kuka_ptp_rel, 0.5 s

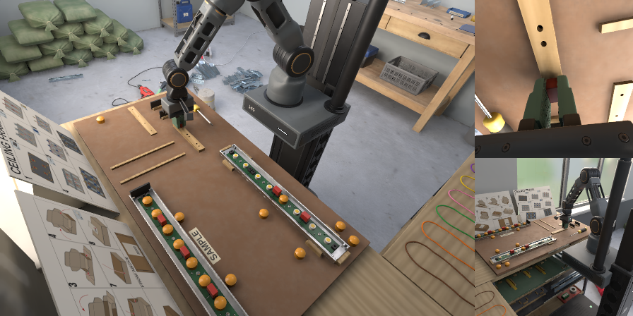R joints 17 33 112 0 34 -107, 463 -126 50, 0 0 -100, 100 0 0, 13. Torso joints 540. Base. Camera 850 581 680, -50 -50 -71, -77 64 9

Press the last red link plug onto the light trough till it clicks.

PTP_REL {A1 -5.03, A2 -6.53, A3 4.29, A4 -0.03, A5 2.24, A6 5.05}
GRIP(0.0)
